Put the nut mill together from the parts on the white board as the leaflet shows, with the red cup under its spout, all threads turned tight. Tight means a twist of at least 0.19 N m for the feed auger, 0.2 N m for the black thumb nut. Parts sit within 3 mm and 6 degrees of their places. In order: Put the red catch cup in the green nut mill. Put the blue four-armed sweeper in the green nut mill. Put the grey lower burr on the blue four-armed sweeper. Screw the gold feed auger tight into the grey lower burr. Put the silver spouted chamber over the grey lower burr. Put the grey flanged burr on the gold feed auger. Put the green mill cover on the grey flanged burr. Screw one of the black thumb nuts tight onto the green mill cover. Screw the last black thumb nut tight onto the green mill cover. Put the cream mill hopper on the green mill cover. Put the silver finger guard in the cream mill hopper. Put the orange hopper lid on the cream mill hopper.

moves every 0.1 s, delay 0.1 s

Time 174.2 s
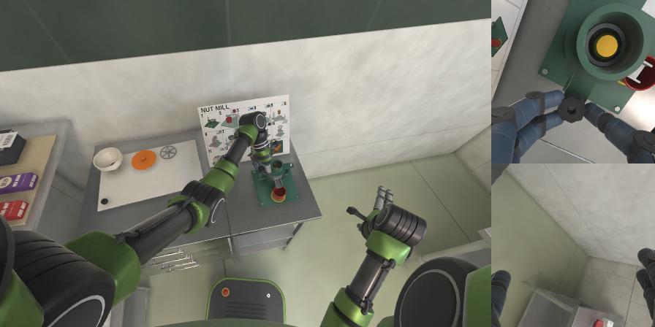C557 R603670316542562566533422553126t500425646i512574647m488574647e544656221 L516698372501600504557503418018t500518645i512482646m488484646e471636305

hold
L501499499500499500500t500495499i500507498m500504499
L502499499500494500500t500499500i500501500m500501500
L502500499500474499500t500502500i500499500m500499500
L501500500499452499500t500503500i500497500m500498500
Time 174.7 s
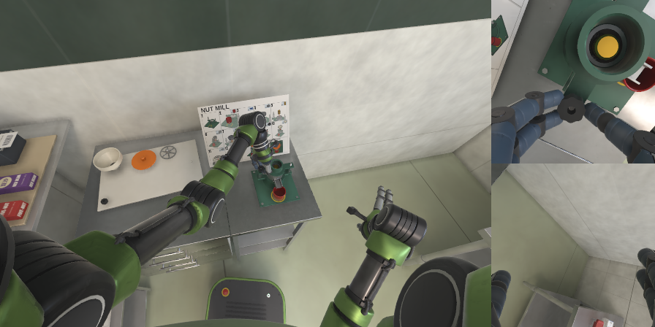C557 R603670316542562566533422553126t500425646i512574647m488574647e544656221 L516698372500600503561503421020t500519645i512481646m488483647e471636305

L501499500499436498500t500503500i500497500m500497500
L500498499498430498500i500497500
L500498498499428497500
L500498499500429497500t500497500i500503500m500502500
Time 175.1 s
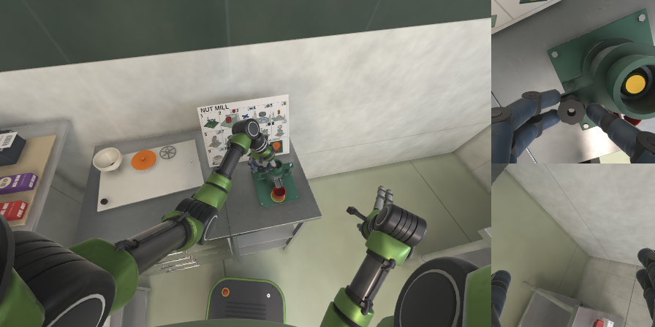C557 R603670316541562566533422553126t500425646i512574647m488574647e543656221 L516698372499600501599501485026t500522645i512479646m488480647e466644296

L500498499501430497500t500497499i500503499m500503499
L500498500501436497500t500492498i500507499m500507498
L500498500501474497500t500487495i500509497m500511496
L499498500501520498500t500487495i500509497m500510497
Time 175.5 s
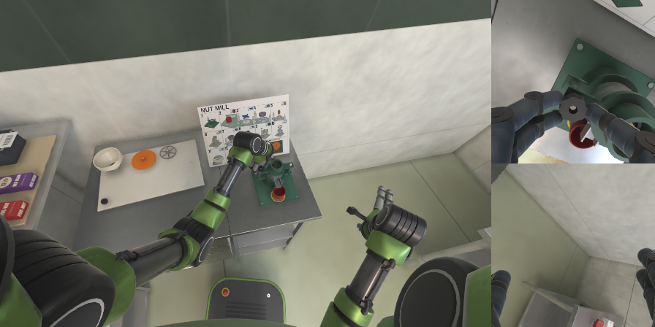C557 R603670316542562566533422553126t500425646i512574647m488574647e543656222 L516698372501600501579499562020t500520645i512482646m488484646e464650284

L499499499501554500500t500487495i500510496
L499498500501568500500t500488496i500510497
L499498500500572499500t500489496m500506498
L499498500499573499500t500491497i500508498m500505499
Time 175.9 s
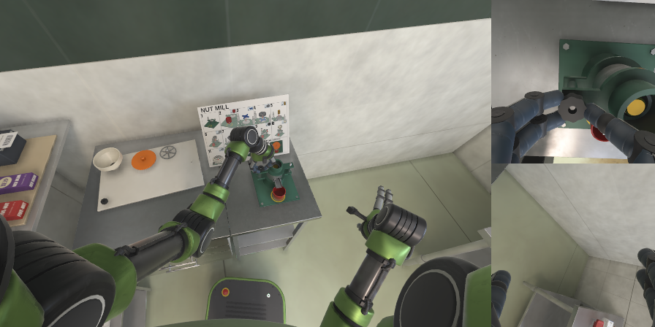C557 R603670316541562566533422553126t500425646i512574647m488574647e543656221 L516698372501600501600499506018t500518644i512482646m488486645e464648289

L500498500499573499500t500496499i500503499m500502499
L501498500499570499500t500501500i500499500m500499500
L501498500499533498500t500502500i500498500m500498500
L501498500499485499500t500503500i500497500m500497500
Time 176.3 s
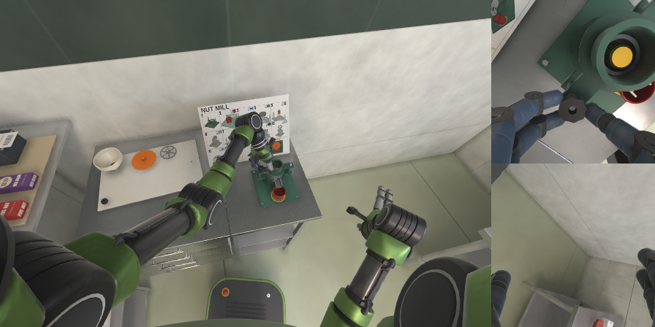C557 R603670316542562566533422553126t500425646i512574647m488574647e543656221 L516698372501600499571499429020t500520645i512481646m488485645e469637304

L500498499500448499500
L500498498500433499500i500499500
L499498497500430499500
L500499497500429499500t500499501i500501501m500498501
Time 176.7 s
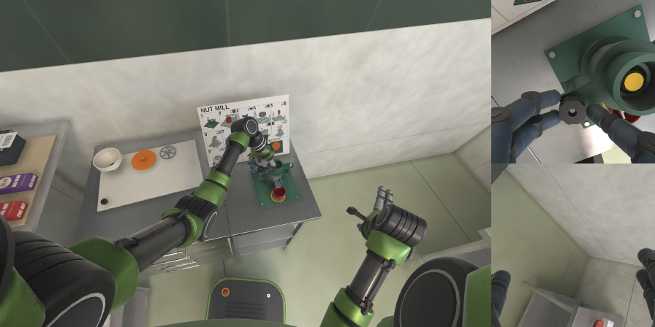C557 R603670316541562566533422553126t500425646i512574647m488574647e543656221 L516698372502600500598498480025t500522645i512479646m488481646e466642297

L500499498501429499500t500497501i500504501
L501500499502432499500t500501501i500500501m500498501
L501499500502465499500t500497499i500502499m500502500
L500499499501511499500t500492497i500505498m500507498
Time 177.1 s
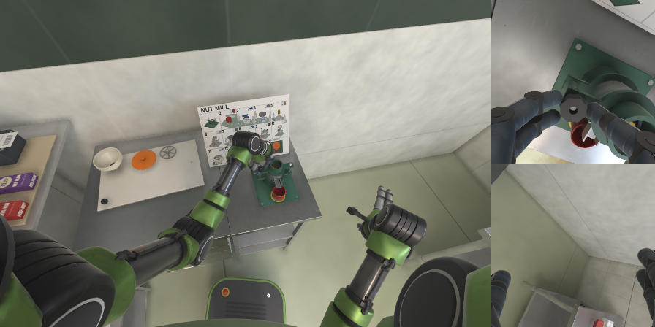C557 R603670316542562566533422553126t500425646i512574647m488574647e543656221 L516698372502600501580498560025t500522646i512480647m488480646e463650285

L499499499501548500500t500485494i500512496m500513496
L499499499500566500500t500488496i500510497m500510497
L499499499500571500500t500491497i500507498m500505499
L499499499500573499500t500491497i500507498m500505499
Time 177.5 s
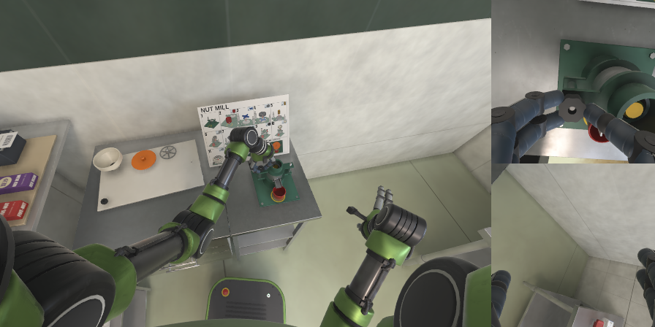C557 R603670316541562566533422553126t500425646i512574647m488574647e543656221 L516698372502600501599498511018t500518644i512482646m488485645e464648288

L500499499499573499500t500496499i500504499m500503499
L500499499499572500500t500501500i500499500m500500499
L500498499499542500500t500502500i500498500m500499500
L501499499499494499500t500503500i500497500m500497500
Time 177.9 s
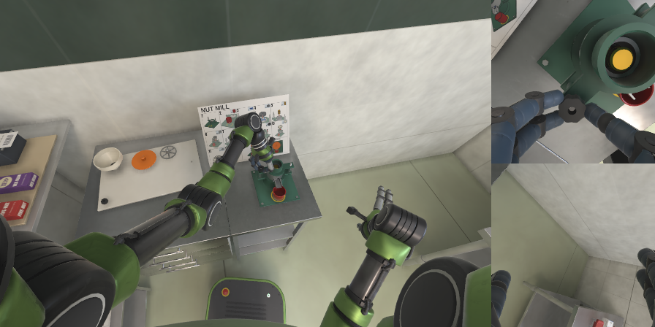C557 R603670316542562566533422553126t500425646i512574647m488574647e544656221 L516698372501600500572499431020t500520644i512481646m488484645e469638303

L500499499499454499500
L500499498500434499500
L499499497500429499500t500499500
L499499497500428499500t500501501m500497501
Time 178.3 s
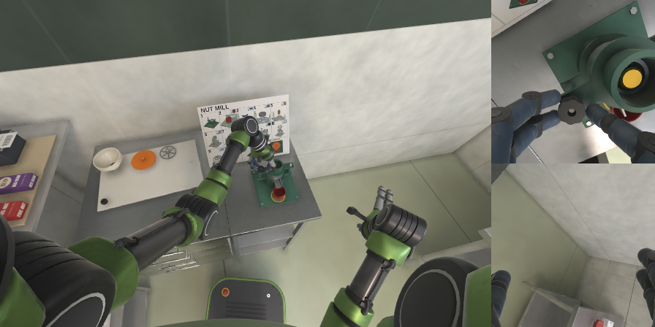C557 R603670316541562566533422553126t500425646i512574647m488574647e543656221 L516698372502600500597498476025t500522644i512479646m488481646e466642298

L500499498500429499500t500497501i500503500m500498501
L500499499501430500500t500500501i500501500m500500501
L501499500502456499500t500494498i500505499m500505499
L500499500502502499500t500489495i500508497m500510497
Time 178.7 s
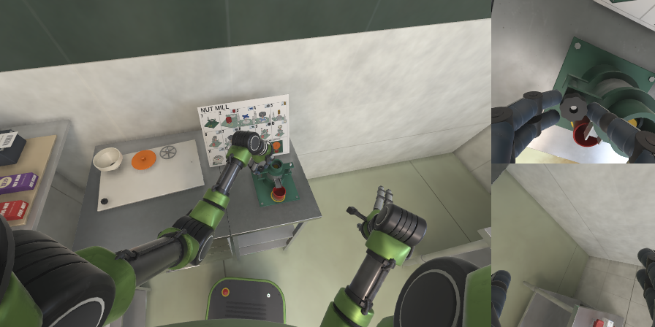C557 R603670316542562566533422553126t500425646i512574647m488574647e543656221 L516698372502600501582498558025t500522646i512480646m488480646e463650285

L499500499501542500500t500489495i500508497
L499499499500564500500t500489496i500510497m500507498
L499499499500571500500t500488496i500511497m500506498
L499498500500573499500m500507498
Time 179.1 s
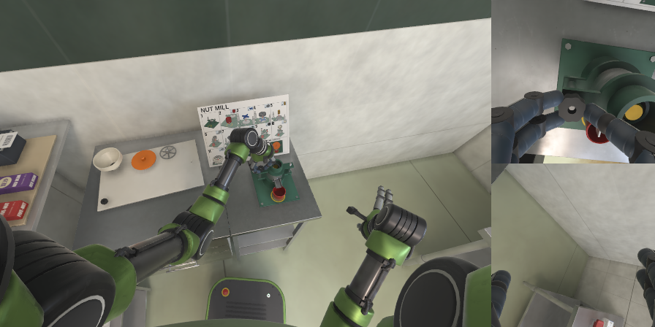C557 R603670316541562566533422553126t500425646i512574647m488574647e543656221 L516698372502600501599498515018t500518644i512482645m488485645e463649288

L499498500500573499500t500494498i500506498m500504499
L500498500499573499500t500499500i500500499m500501500
L500498499499550499500t500502500i500498500m500498500
L501498499499504499500t500502500i500498500
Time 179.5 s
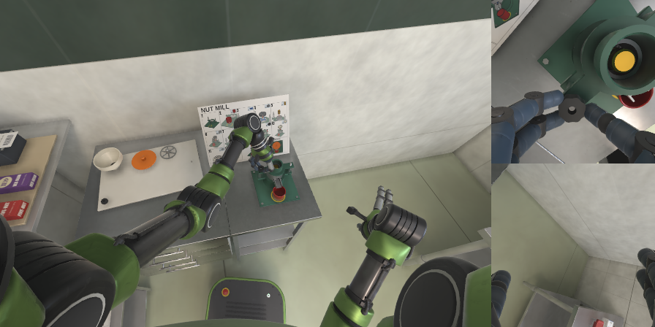C557 R603670316542562566533422553126t500425646i512574647m488574647e543656222 L516698372502600500575498434019t500519644i512481645m488485645e468639303

L501499500499461500500
L500499499499437500500i500499500m500499500
L499499498500430499500
L499499497501428499500
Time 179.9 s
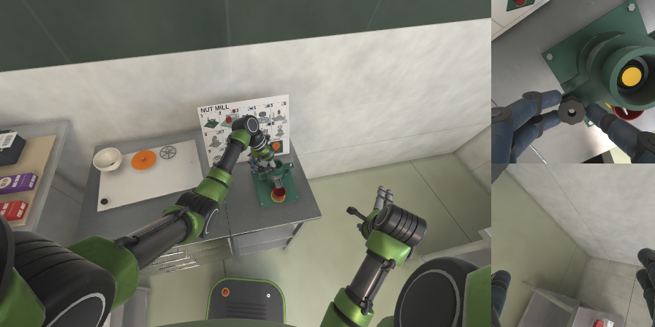C557 R603670316541562566533422553126t500425646i512574647m488574647e543656221 L516698372502600499596498471024t500521644i512480646m488482645e467641299

L500499498501429499500t500498501i500503501m500498501
L500499499501430499500m500497501
L500499500502440499500t500501501i500499501m500499501
L500499500502462499500t500496498i500502499m500504499
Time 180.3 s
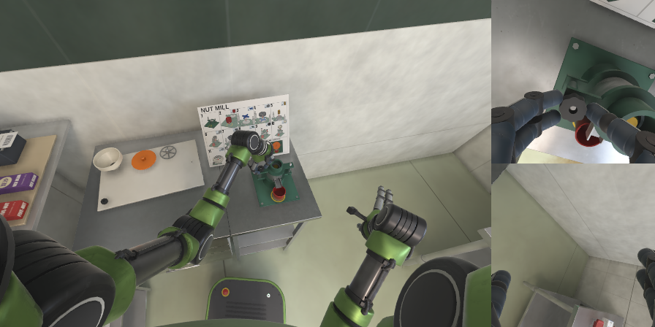C557 R603670316542562566533422553126t500425646i512574647m488574647e543656221 L516698372502600501584498555024t500521645i512481647m488480646e463650286

Lt500490496i500506497m500509497
Lt500485494i500511496m500513496
Lt500490497i500509497m500508498
hold
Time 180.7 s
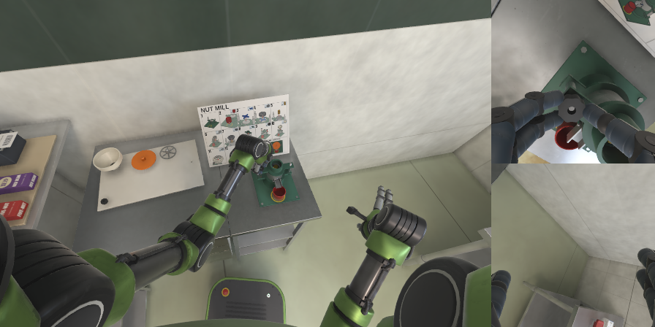C557 R603670316541562566533422553126t500425646i512574647m488574647e543656221 L516698372502600503569496573018t500518644i512482646m488484645e463651281

Lm500507498
Lt500490497
L498499498m500508498
hold
L497500498t500488496i500509498
Lt500488496i500508498
Lt500489496i500507498m500507498
L498500498t500491497i500506498m500506498
Lt500492497i500505498m500505498
L498500498499516501500t500492498m500504499
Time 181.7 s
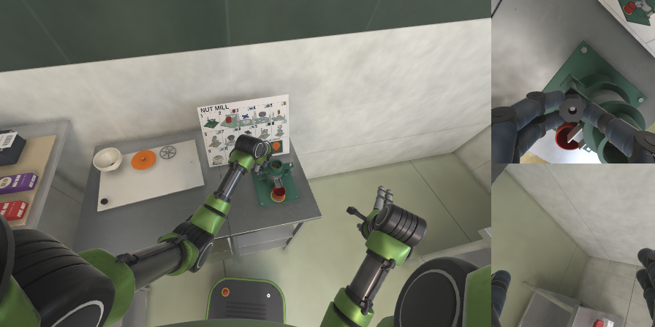C557 R603670316541562566533422553126t500425646i512574647m488574647e543656221 L516698372502600503569496573018t500519644i512483646m488485646e463651281

L498500498499539501500t500492498i500504499
L498500498499559501500t500491497
L498500498500569500500t500491497
L498500498500572499500
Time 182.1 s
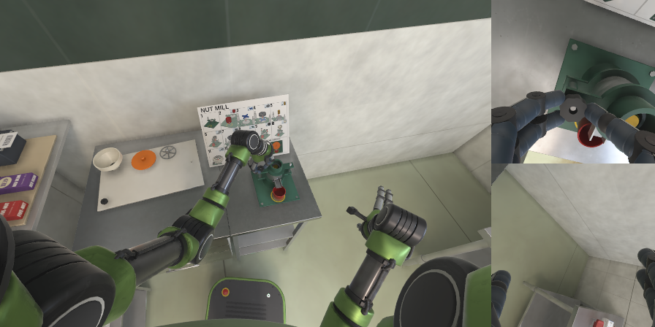C557 R603670316541562566533422553126t500425646i512574647m488574647e543656221 L515698372501600501595499532019t500519645i512483646m488485646e463650286

L498500498499573499500t500493498m500503499
L499500498499573499500t500497499i500502499m500501499
L499500498498573499500t500501500i500499500m500499500
L499499498498542499500t500502500i500498500m500499500
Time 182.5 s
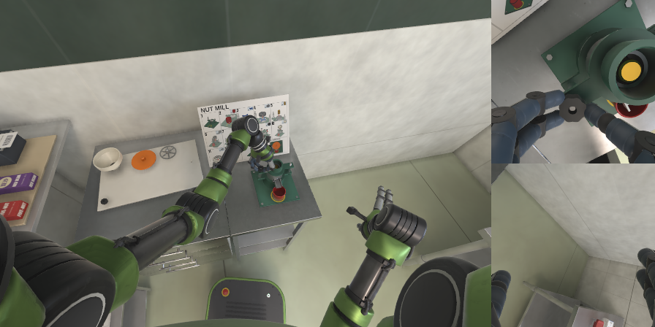C557 R603670316541562566533422553126t500425646i512574647m488574647e543656221 L515698372502600500584499446019t500519644i512483646m488484646e466641299

L499499498499493500500t500503500i500497500m500497500
L499499498500453500500t500503500
L499499498500434499500
L499498498500429499500t500500501i500498500m500496500
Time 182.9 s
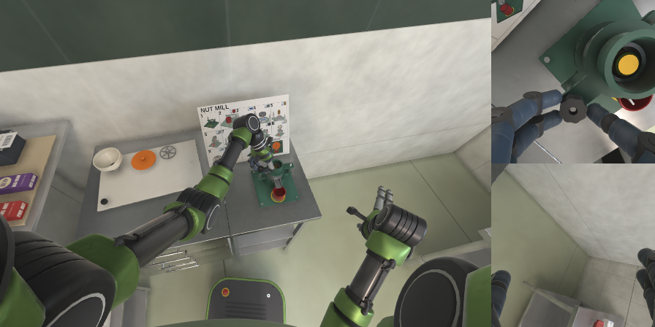C557 R603670316541562566533422553126t500425646i512574647m488574647e543656221 L515698372501600499589499455025t500523645i512480646m488482646e467639301

L500498499500428499500t500501501i500500501m500499501
L501499500501428499500i500500501m500499500
L501499500502430499500t500496499i500504499m500503500
L501499500502456499500t500490497i500509497m500508498
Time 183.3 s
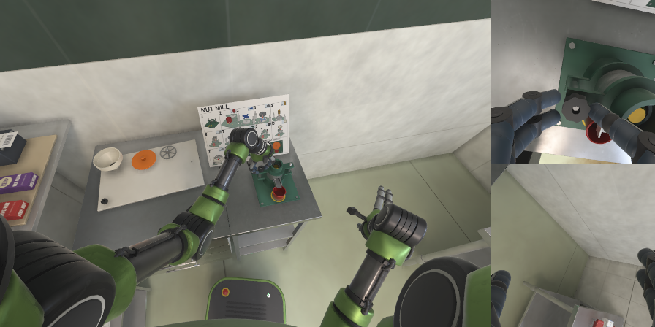C557 R603670316542562566533422553126t500425646i512574647m488574647e543656221 L515698372501600500591499540028t500524646i512479647m488480646e463649288

L500498499502502499500t500484495i500512496m500512497
L499499499501542500500t500486495
L498499499501564500500t500486495i500510497
L498498500500571499500t500486495
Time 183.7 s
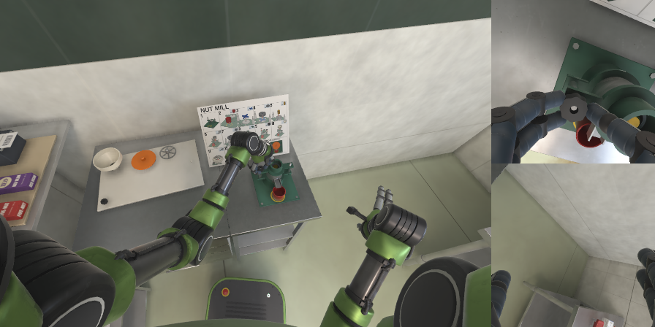C557 R603670316541562566533422553126t500425646i512574647m488574647e543656221 L515698372501600501593498536019t500521645i512484645m488487645e463650285

L499498500500573499500m500506498
L499498500499574499500t500492497i500505498m500503499
L500498499499574499500t500499500i500501500m500501500
L500498499499551499500t500502500i500499500m500499500
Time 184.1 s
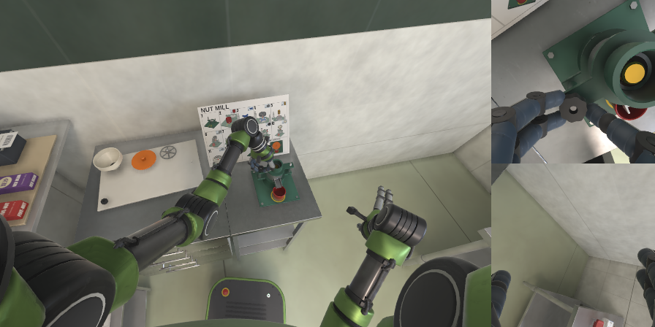C557 R603670316542562566533422553126t500425646i512574647m488574647e543656221 L515698372501600500587499451019t500520644i512483646m488486645e466642298

L501498499499504499500t500503500i500497500m500497500
L500499498499462499500
L500498498500438499500t500501500i500499500m500499500
L499498497500430499500t500499500
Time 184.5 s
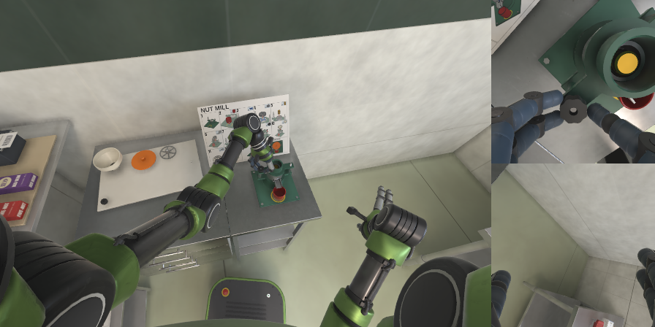C557 R603670316541562566533422553126t500425646i512574647m488574647e543656221 L515698372501600499587498451024t500523645i512481646m488483645e468639302

L499498498500428499500i500498500m500497500
L500499499501429499500t500497501i500502501m500499502
L500499500501430499500t500499500i500500501m500499501
L501499500502449499500t500495498i500504499m500504499
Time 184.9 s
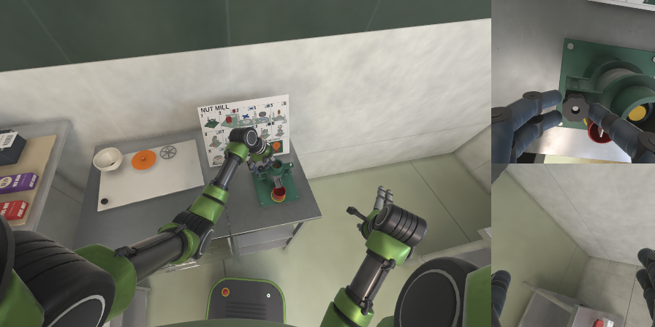C557 R603670316542562566533422553126t500425646i512574647m488574647e543656221 L515698372501600500593499536025t500523645i512481646m488482646e463648288

L500499499502492499500t500490496i500507497m500508497
L499500498501535500500t500487495i500509497m500510497
L498499499500561500500m500507498
L499499499500570500500t500487496i500508498m500506498
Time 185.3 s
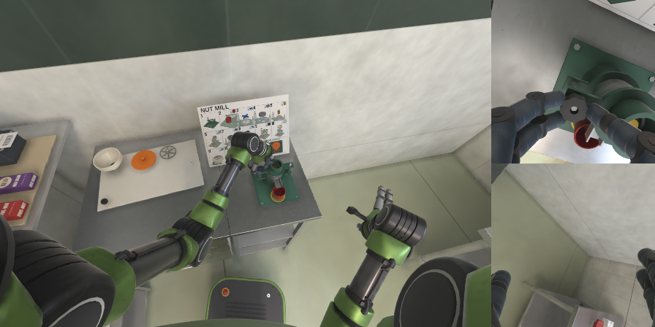C557 R603670316541562566533422553126t500425646i512574647m488574647e543656221 L515698372501600501592498540019t500521644i512484645m488487645e463650284

L499499499499573499500m500506498
L499498499499574499500t500492498i500506499m500504499
L499498499499574499500t500499500i500501500m500501500
L500498498498559499500t500502500i500499500m500499500
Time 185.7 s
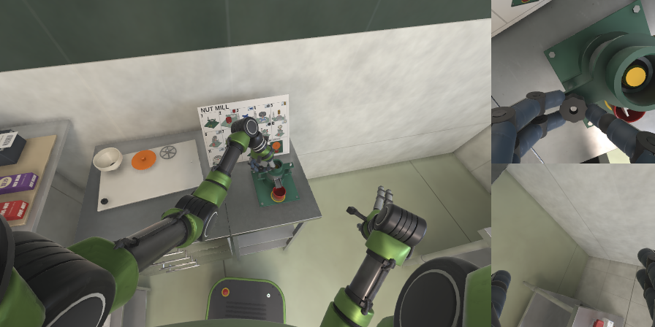C557 R603670316541562566533422553126t500425646i512574647m488574647e543656221 L515698372501600500589499455019t500520644i512483646m488486645e466642298

L500499498498514499500t500502500i500498500m500498500
L500499498499469499500
L500499498500440499500
L500498497500431499500
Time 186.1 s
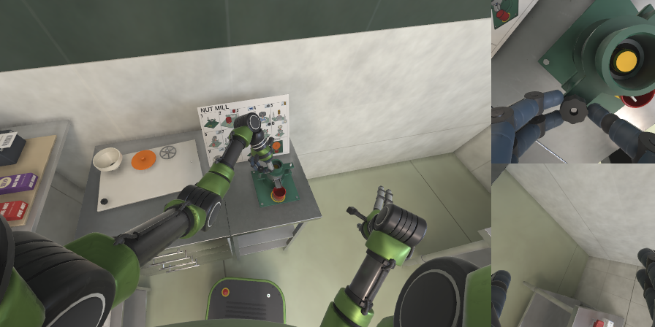C557 R603670316541562566533422553126t500425646i512574647m488574647e543656221 L515698372501600499585499448023t500523644i512482646m488484645e468638302

L499498497500429498500
L500499498501429499500t500497501i500501501m500499501
L500499499501430499500t500502501i500499501m500497501
L501499500501441499500t500496499i500503499m500502500
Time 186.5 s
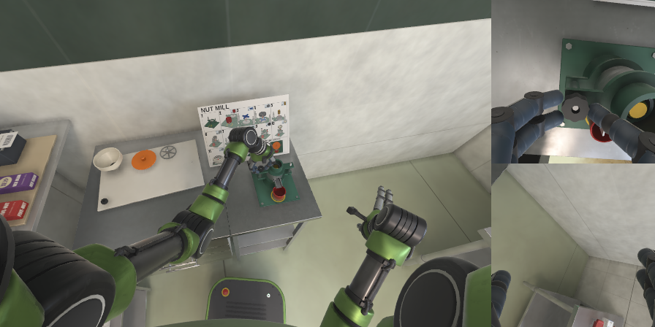C557 R603670316542562566533422553126t500425646i512574647m488574647e543656222 L515698372501600500595498532024t500523645i512481646m488483646e463648289

L500500500501483499500t500490496i500507497m500507498
L499500499501527499500t500486495i500510496m500510497
L499499499500558500500
L499499499500569500500t500487496i500509497m500508497
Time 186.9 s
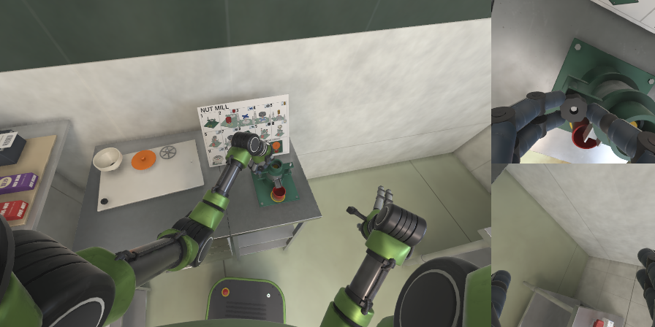C557 R603670316541562566533422553126t500425646i512574647m488574647e543656221 L515698372502600501590498544019t500521644i512484645m488486645e463650284

L499499499500573499500
L499499499499573499500t500491497i500506498m500506498
L499498498499573499500t500497499i500502499m500502499
L500498498498565499500t500501500i500499500m500499500
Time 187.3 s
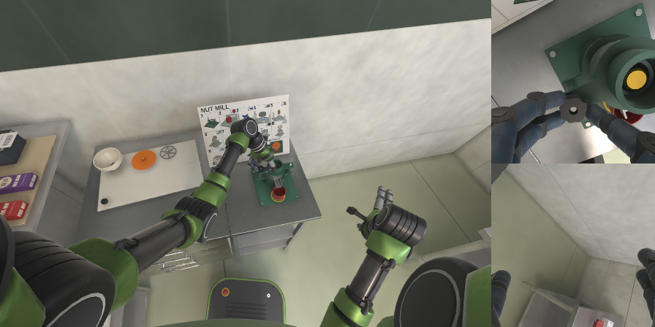C557 R603670316541562566533422553126t500425646i512574647m488574647e543656221 L515699372501600500591499459019t500520644i512484645m488486645e466643297

L500498498498524499500t500502500i500498500m500498500
L500498498499477499500
L500499498500444499500t500501500
L499499497500432499500
